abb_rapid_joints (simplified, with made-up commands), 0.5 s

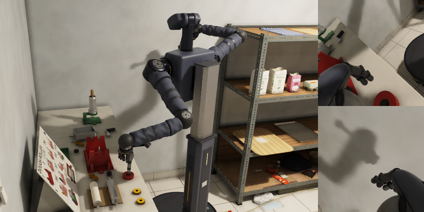R joints 17 112 -7 112 101 -57 22, 457 -438 447, 0 0 -100, 100 0 0, 96, tips 15 -12 123, 21 106 124, 4 106 125, -13 107 122, -28 104 102. L joints -58 5 72 97 92 -94 -110, -47 487 72, 1 0 -100, -79 61 -1, 80, tips 14 1 124, 23 -94 126, 6 -94 126, -10 -40 66, -21 -39 59. Torso joints 801. Base. Camera -1157 1358 961, 67 -64 -37, -68 -73 4
T_ROB_R: MoveAbsJ [17.2,111.9,-6.9,112.4,100.8,-57.2,21.8], v10, fine, tool0;
T_ROB_R: g_MoveTo 96.0;
T_ROB_R: Set_thumb [14.9,-12.0,123.1];
T_ROB_R: Set_index [21.1,105.6,124.2];
T_ROB_R: Set_middle [3.9,106.3,125.3];
T_ROB_R: Set_ring [-12.6,106.7,121.6];
T_ROB_R: Set_little [-28.2,104.4,102.2];
T_ROB_L: MoveAbsJ [-58.4,4.5,72.4,96.9,91.9,-93.9,-110.2], v10, fine, tool0;
T_ROB_L: g_MoveTo 79.8;
T_ROB_L: Set_thumb [14.5,0.7,124.4];
T_ROB_L: Set_index [23.4,-94.0,125.6];
T_ROB_L: Set_middle [6.4,-94.2,125.6];
T_ROB_L: Set_ring [-9.7,-40.1,65.8];
T_ROB_L: Set_little [-21.3,-39.2,59.3];
Set_torso [801.1];
Set_base [0.0,0.0,0.0];

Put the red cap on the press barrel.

T_ROB_R: MoveAbsJ [17.0,111.9,-6.7,112.4,100.7,-57.2,21.9], v10, fine, tool0;
T_ROB_L: MoveAbsJ [-57.4,4.8,71.2,95.3,90.6,-92.8,-111.4], v30, fine, tool0;
T_ROB_L: g_MoveTo 79.9;
T_ROB_L: Set_thumb [14.5,0.6,124.4];
T_ROB_L: Set_index [23.4,-94.8,125.5];
T_ROB_L: Set_middle [6.4,-94.4,125.6];
T_ROB_L: Set_ring [-9.7,-40.0,65.6];
T_ROB_L: Set_little [-20.8,-38.5,58.6];
